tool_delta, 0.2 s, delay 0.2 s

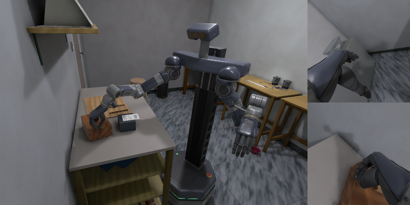R -316 581 837, 0 100 0, -89 0 -46, 0, tips 18 44 120, 20 55 124, 4 53 123, -10 41 62, -21 40 56. L 401 509 598, -12 98 -16, 57 20 79, 96, tips 15 12 123, 21 -106 124, 4 -106 125, -13 -107 122, -28 -104 102. Base. Camera 680, 1 44 90, 100 -3 0

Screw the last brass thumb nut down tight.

R498499500500500500522t505482504i501512501m495509502r500500500l500500500 L500500500500500500500 B500500500
